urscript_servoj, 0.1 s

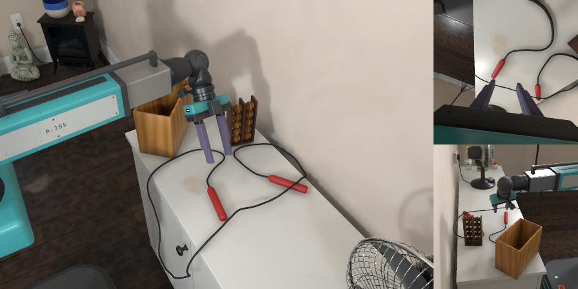R joints -7 88 110 -33 -95 84, 664 -73 129, -4 -56 -83, 97 17 -16, 59. Torso joints 649. Camera 249 -739 921, 38 62 -69, 86 -51 1
servoj([-0.1220, 1.5440, 0.110, -0.5824, -1.6570, 1.4587])
rq_move(137)
set_torso([0.649])

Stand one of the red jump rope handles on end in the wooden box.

servoj([-0.1261, 1.5094, 0.118, -0.6251, -1.6895, 1.6150])
